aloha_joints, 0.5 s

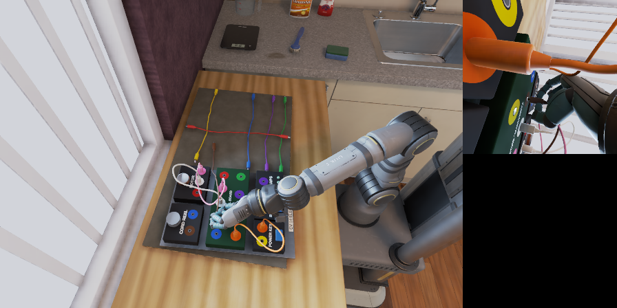R joints -17 1 14 107 -68 18 19, 537 203 963, 69 -36 -63, 57 81 16, 1, tips 11 29 90, 17 47 91, 6 38 53. Torso joints 356. Base. Camera 448 507 1623, 9 -61 -79, -99 -14 -1
[-0.298, 0.013, 0.249, 1.875, -1.193, 0.321, 0.329, 0.01, 0.011, 0.029, 0.090, 0.017, 0.047, 0.091, 0.006, 0.038, 0.053, 0.356, 0.000, 0.000, 0.000]

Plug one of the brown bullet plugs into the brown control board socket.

[-0.298, 0.006, 0.250, 1.867, -1.140, 0.329, 0.274, 0.00, 0.015, 0.040, 0.084, 0.018, 0.036, 0.085, 0.006, 0.038, 0.052, 0.356, 0.000, 0.000, 0.000]
